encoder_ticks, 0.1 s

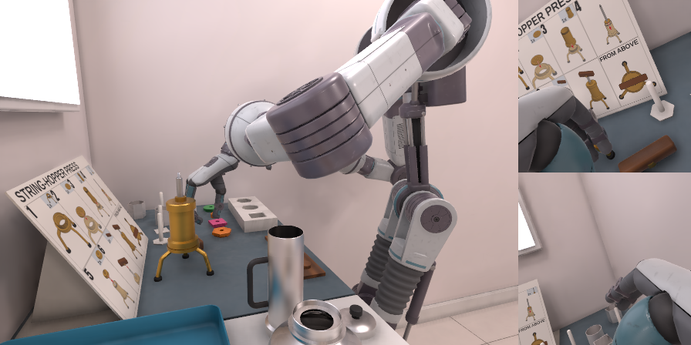R joints -12 18 -6 138 31 -40 42, 472 -79 1030, 38 76 -52, 92 -25 30, 119, tips 21 -14 152, 30 130 154, 6 130 155. L joints 55 52 -75 123 24 -101 108, 542 229 921, 0 0 -100, -74 -68 0, 36, tips 22 -30 153, 30 -86 154, 6 -86 154. Torso joints 568. Base. Camera 261 1010 1192, 16 -97 -19, -99 -17 -1
1910,2252,1983,3614,2400,1590,2522,119,21,-14,152,30,130,154,6,130,155,2679,2636,1197,3452,2326,894,3279,36,22,-30,153,30,-86,154,6,-86,154,568,0,0,2048

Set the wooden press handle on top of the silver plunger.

1911,2252,1983,3613,2401,1590,2522,119,21,-14,152,30,130,154,6,130,155,2678,2622,1195,3424,2320,906,3272,36,22,-30,154,30,-86,155,6,-86,155,568,0,0,2048
